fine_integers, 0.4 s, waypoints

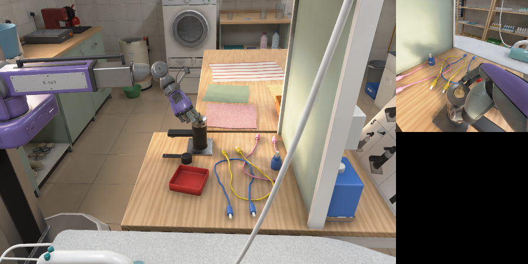R 782 8 129, 51 14 -85, 26 -97 0, 52, tips 15 13 122, 24 80 123, 6 80 123, -8 30 75, -18 32 67. Base. Camera 847 -997 670, -6 86 -51, 100 5 -3
78161,824,12878,-29280,-3804,-8400,5229,1515,1253,12201,2394,7982,12298,610,7984,12254,-836,3043,7504,-1771,3162,6677,0,0,0

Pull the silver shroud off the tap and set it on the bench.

78176,794,13516,-29278,-3807,-8401,3729,1815,5054,11001,2194,5682,11898,610,5984,11654,-826,2898,6934,-1570,3023,6042,-12,3,3
